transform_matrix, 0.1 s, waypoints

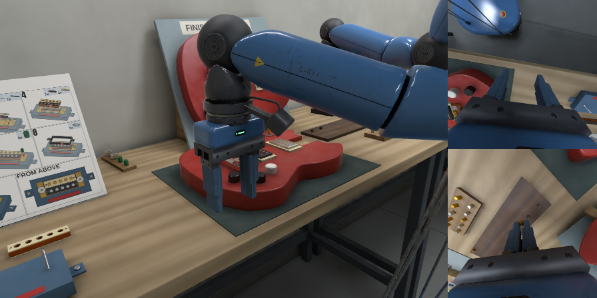R 496 -345 102, 0 -1 -100, 77 64 -1, 9. L 318 309 101, 0 0 -100, 17 99 0, 55. Base. Camera 13 624 340, 67 -66 -35, -71 -70 -5
right matrix: -0.637 0.771 -0.002 0.496 0.771 0.637 -0.006 -0.345 -0.003 -0.006 -1.000 0.102; gripper: 0.009
left matrix: -0.985 0.171 -0.001 0.318 0.171 0.985 0.002 0.309 0.001 0.002 -1.000 0.101; gripper: 0.055
base: 0.000 0.000 0.000

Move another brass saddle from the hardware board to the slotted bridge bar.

right matrix: -0.695 0.719 -0.004 0.497 0.719 0.695 0.003 -0.288 0.004 -0.001 -1.000 0.102; gripper: 0.007
left matrix: -0.988 0.157 -0.003 0.318 0.157 0.988 -0.001 0.309 0.002 -0.001 -1.000 0.101
